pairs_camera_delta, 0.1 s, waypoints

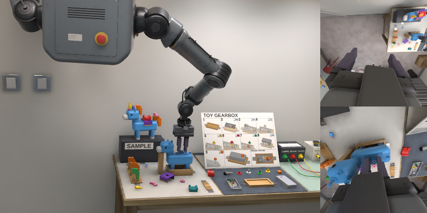R 109 212 2052, -6 97 25, 98 0 21, 23. L -370 -260 1915, -6 97 25, 100 6 -1, 94. Base. Camera 838, 6 -97 -25

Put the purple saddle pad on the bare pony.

R: position x=+1 y=-13 z=-4 rotation rx=-0.2 ry=+0.2 rz=+0.1 grip=+40 | L: position x=+0 y=+0 z=+1 | base forward=+0 left=+0 turn_left=+0.0
